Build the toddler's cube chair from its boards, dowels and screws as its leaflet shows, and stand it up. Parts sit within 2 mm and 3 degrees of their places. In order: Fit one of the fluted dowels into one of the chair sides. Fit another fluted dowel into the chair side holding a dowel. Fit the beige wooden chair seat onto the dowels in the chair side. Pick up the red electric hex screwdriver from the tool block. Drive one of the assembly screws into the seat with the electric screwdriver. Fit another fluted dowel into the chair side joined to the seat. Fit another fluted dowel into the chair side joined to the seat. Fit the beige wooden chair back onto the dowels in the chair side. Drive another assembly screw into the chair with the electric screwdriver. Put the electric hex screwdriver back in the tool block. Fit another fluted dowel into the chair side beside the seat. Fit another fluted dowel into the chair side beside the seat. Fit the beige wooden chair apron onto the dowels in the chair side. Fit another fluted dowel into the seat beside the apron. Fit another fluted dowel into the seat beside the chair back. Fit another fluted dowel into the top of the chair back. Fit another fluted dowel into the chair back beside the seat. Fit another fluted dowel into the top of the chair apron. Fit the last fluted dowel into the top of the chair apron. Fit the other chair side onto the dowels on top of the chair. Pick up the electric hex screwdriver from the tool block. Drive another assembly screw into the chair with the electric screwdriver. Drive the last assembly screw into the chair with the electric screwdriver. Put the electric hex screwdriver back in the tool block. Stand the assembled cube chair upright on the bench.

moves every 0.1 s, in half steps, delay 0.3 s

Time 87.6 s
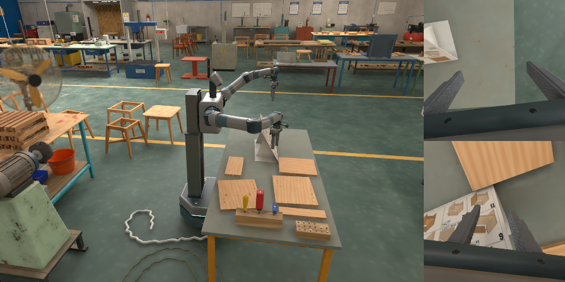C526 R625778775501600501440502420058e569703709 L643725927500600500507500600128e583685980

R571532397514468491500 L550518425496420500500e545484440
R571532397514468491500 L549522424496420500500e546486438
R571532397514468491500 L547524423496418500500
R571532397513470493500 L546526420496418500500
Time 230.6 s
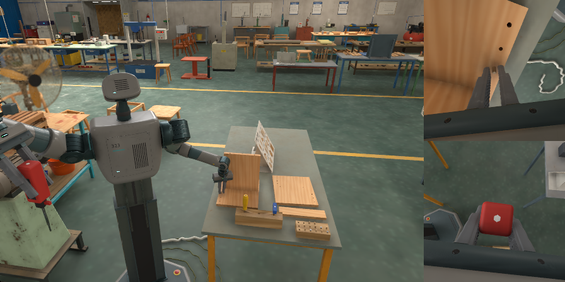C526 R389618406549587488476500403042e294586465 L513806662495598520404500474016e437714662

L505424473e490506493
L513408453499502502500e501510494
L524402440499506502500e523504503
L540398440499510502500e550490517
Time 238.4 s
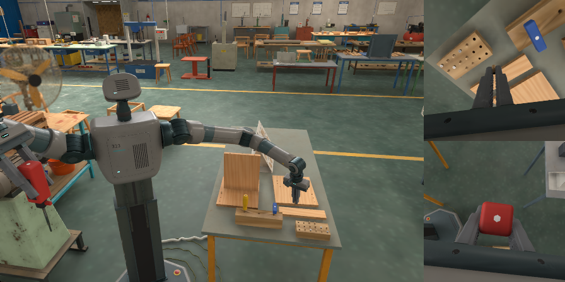C526 R390618406549587488476500403042e294587465 L613761580513598516420501560006e546684628

L408414556502476501500
L395440563501472503500
L384466571501470503500
L379482572501470503500
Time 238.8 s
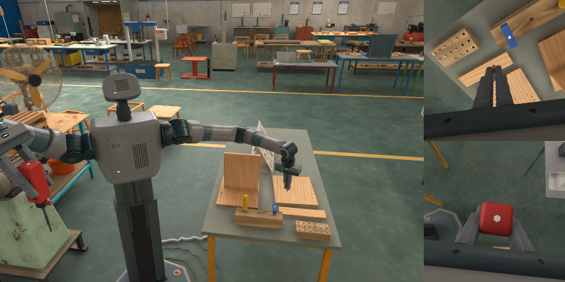C526 R390618406549587488476500403042e294587465 L601742587512598517414501552006e538685638

L376490573501470503500
L375492572501468503500e413518563
L375494572501468503500e409500568
L375494572501468503500e405484570
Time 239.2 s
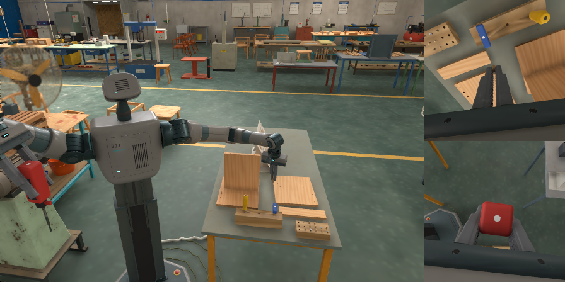C526 R390618406549587488476500403042e294586465 L582736598509598519407501537006e526690649

L375494572501468503500e396484570
L375494572501468503500e392482565
L378506570499468502500e383494556
L381522569499470502500e373508545
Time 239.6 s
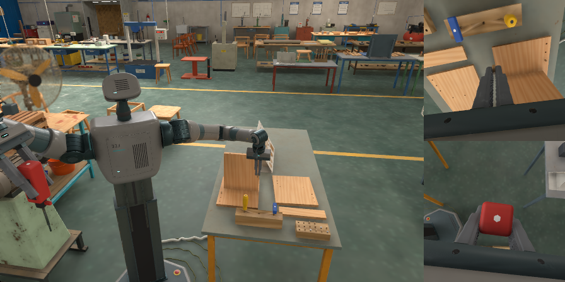C526 R390618406549587488476500403042e294586465 L562735610505598520402501519006e511692660

L394552562499472502500e369526531
L406578555502476501500e374536518
L420598546502480501500e379540507
L426606543500482500500e381542499
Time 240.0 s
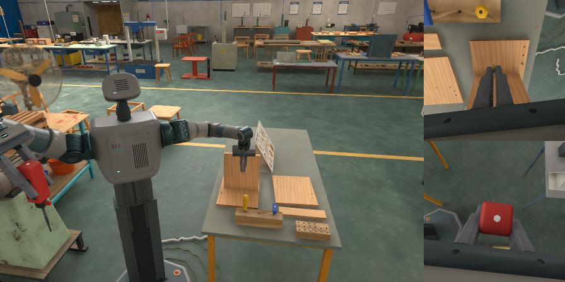C526 R389618406549587488476500403042e294587465 L541737622501598521400500502006e491691671

L430610540500484500500e377554486
L430610540498482499500e377556477
L428610539500482500500e381550474
L427610541500482500500e389536474
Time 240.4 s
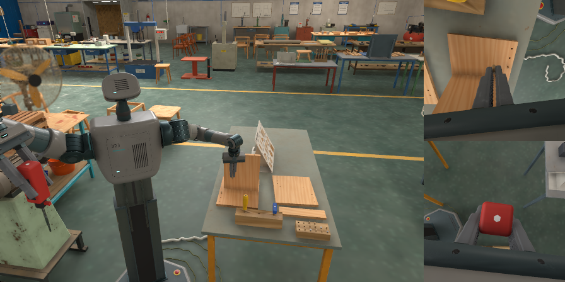C526 R389618406549587488476500403042e294586465 L528754630498598521401500489006e470697673

L436614537500486500500e402532472
L445618532500488500500e415532467
L461618523500492500500e441538465
L477616513
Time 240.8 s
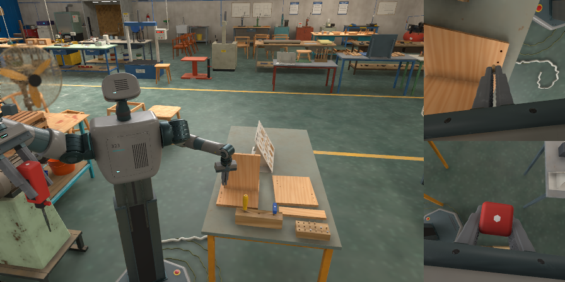C526 R389618406549587488476500403042e294587465 L516773636495598520402500479006e450705669

L493596505
L498570504
L501540503
hold
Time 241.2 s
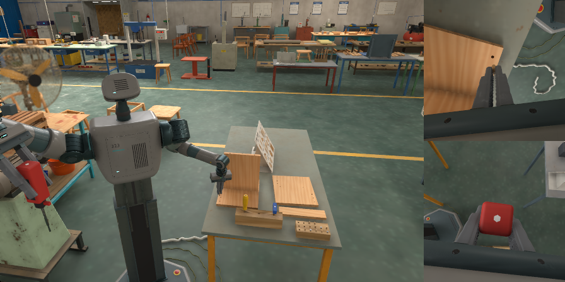C526 R389618406549586488476500403042e294586465 L509793640494598520403499474006e439712663

hold
hold
hold
hold
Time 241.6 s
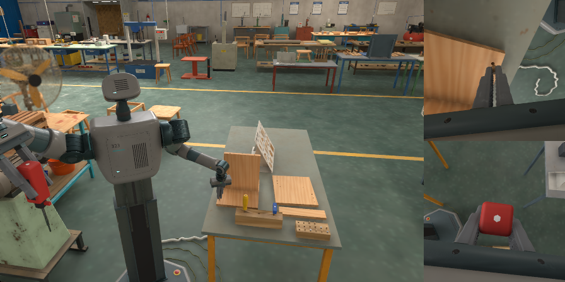C526 R389618406549587488476500403042e294586465 L509800640494598520403500474006e438715661

hold
L502500501
L504502502
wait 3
L502504501499498497500
L502506501
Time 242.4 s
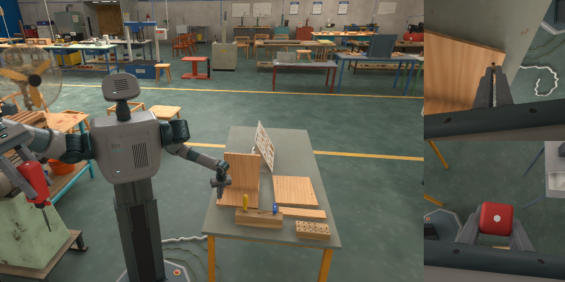C526 R389618406549587488476500403042e294586465 L510800640494598520403500474006e439715661

L502508501
L501508503
L499510502
L499510502
L499512502
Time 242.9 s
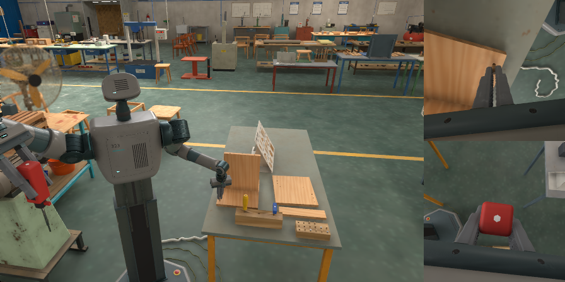C526 R389618406549587488476500403042e294586465 L510801640495598520404501473006e438716660

L499512502
hold
hold
hold
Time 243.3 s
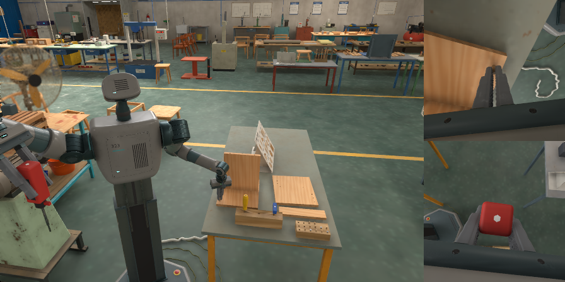C526 R389618406549587488476500403042e294586465 L510803640495598520404501473006e438716660

L501514503
L501522503e497512489
L501528503
L501530503
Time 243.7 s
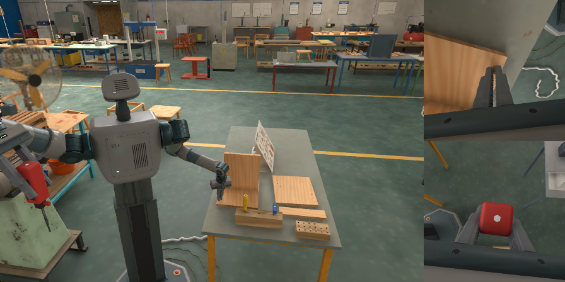C526 R389618406549587488476500403042e294586465 L510803640495598520404501474006e438716660

hold
hold
L501512503
L499502502497500501510
